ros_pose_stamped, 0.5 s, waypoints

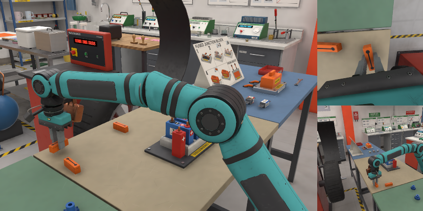R 864 417 34, 0 0 -100, 91 42 0, 19. Camera -43 648 528, 75 -55 -37, -59 -81 0
pose: {position: {x: 0.8637, y: 0.4171, z: 0.0339}, orientation: {x: 0.538, y: 0.843, z: 0.000, w: 0.000}}
gripper: {position: 0.0194}

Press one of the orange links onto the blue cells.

pose: {position: {x: 0.7926, y: 0.2822, z: 0.1567}, orientation: {x: 0.567, y: 0.824, z: 0.002, w: 0.000}}
gripper: {position: 0.0000}
